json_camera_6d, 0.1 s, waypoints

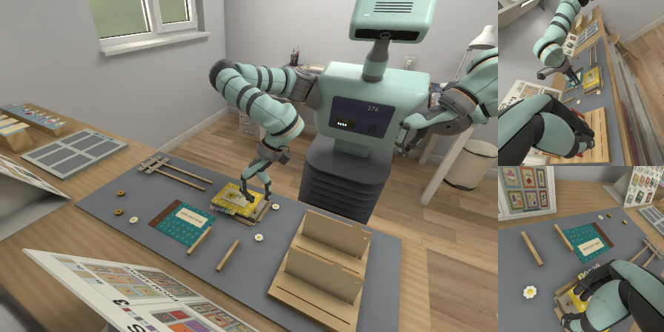R 26 81 623, 25 90 37, -95 14 29, 28, tips 12 19 105, 18 59 105, 3 60 105. L 362 -37 562, -2 81 59, 100 -2 6, 0, tips 12 -34 104, 18 -42 105, 4 -41 105. Base. Camera 1345, 2 -81 -58
{"right": {"position": [0.026, 0.081, 0.623], "rotation": [-0.204, 0.418, -0.885, -0.948, 0.142, 0.285], "gripper": 0.028, "thumb": [0.012, 0.019, 0.105], "index": [0.018, 0.059, 0.105], "middle": [0.003, 0.060, 0.105]}, "left": {"position": [0.362, -0.037, 0.562], "rotation": [-0.060, -0.587, 0.807, 0.998, -0.022, 0.059], "gripper": 0.000, "thumb": [0.012, -0.034, 0.104], "index": [0.018, -0.042, 0.105], "middle": [0.004, -0.041, 0.105]}, "base": [0.000, 0.000, 0.000]}

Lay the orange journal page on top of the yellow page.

{"right": {"position": [0.021, 0.084, 0.594], "rotation": [-0.062, 0.289, -0.955, -0.893, 0.412, 0.182], "gripper": 0.028, "thumb": [0.013, 0.019, 0.105], "index": [0.018, 0.059, 0.105], "middle": [0.003, 0.060, 0.105]}, "left": {"position": [0.362, -0.037, 0.562], "rotation": [-0.069, -0.587, 0.806, 0.997, -0.025, 0.068], "gripper": 0.000, "thumb": [0.013, -0.038, 0.103], "index": [0.018, -0.038, 0.104], "middle": [0.004, -0.040, 0.104]}, "base": [0.000, 0.000, 0.000]}
